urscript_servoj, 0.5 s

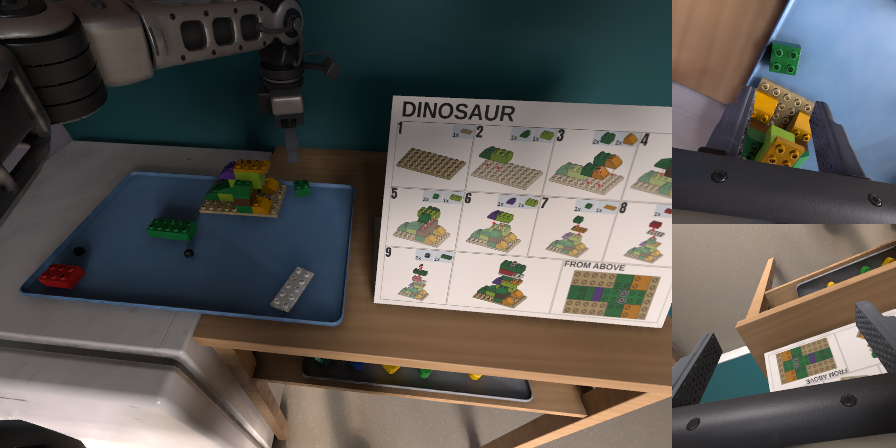R joints 12 125 5 134 -53 79 -142, 267 -303 232, 0 0 -100, 0 100 0, 110. L joints 98 27 -105 54 -78 85 -39, 589 233 115, 0 0 -100, -90 -43 0, 46. Torso joints 409. Base. Head 15 46. Camera 118 20 433, 67 18 -72, 26 -97 0
servoj([0.2144, 2.1739, 0.0838, 2.3426, -0.9251, 1.3832, -2.4722]) # right
rq_move(0) # right
servoj([1.7037, 0.4692, -1.8244, 0.9391, -1.3604, 1.4910, -0.6764]) # left
rq_move(149) # left
set_torso([0.409])
set_base([0.000, 0.000, 0.0000])
set_head([0.2599, 0.8009])

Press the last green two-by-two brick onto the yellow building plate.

servoj([0.2149, 2.1730, 0.0829, 2.3426, -0.9253, 1.3833, -2.4726]) # right
servoj([1.6121, 0.4214, -1.8350, 0.8804, -1.3834, 1.4078, -0.6494]) # left
